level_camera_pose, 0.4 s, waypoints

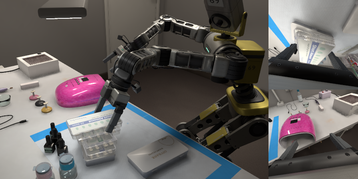R -135 469 1246, -80 53 -28, -38 -9 92, 110. L -103 461 711, -42 88 -20, 43 1 -90, 110. Camera 576, 0 44 90, 100 0 0
R466617562420553472462491592110 L474615428458588480543501410110

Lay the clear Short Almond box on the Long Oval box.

R466617562420553471461491592110 L476612428458588480544500410110
